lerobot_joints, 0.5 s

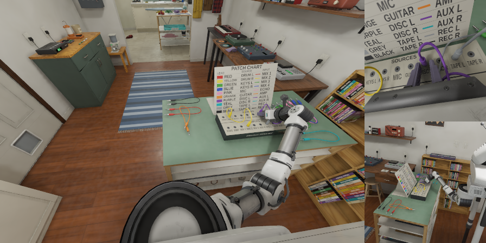R joints 81 58 -39 65 66 -77 -41, 715 -558 831, 72 1 -69, 1 -100 0, 22. Torso joints 566. Base. Camera 247 -9 1356, 66 -8 -75, -12 -99 0
{"j1.pos": 80.5, "j2.pos": 57.8, "j3.pos": -38.9, "j4.pos": 65.0, "j5.pos": 65.5, "j6.pos": -76.5, "j7.pos": -40.8, "grip.pos": 20, "t1.pos": 566.1, "forward.pos": 0.0, "left.pos": 0.0, "turn_left.pos": 0.0}

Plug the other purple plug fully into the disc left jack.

{"j1.pos": 83.5, "j2.pos": 57.7, "j3.pos": -37.9, "j4.pos": 70.1, "j5.pos": 66.0, "j6.pos": -80.9, "j7.pos": -38.8, "grip.pos": 19, "t1.pos": 566.3, "forward.pos": 0.1, "left.pos": -0.2, "turn_left.pos": 0.0}
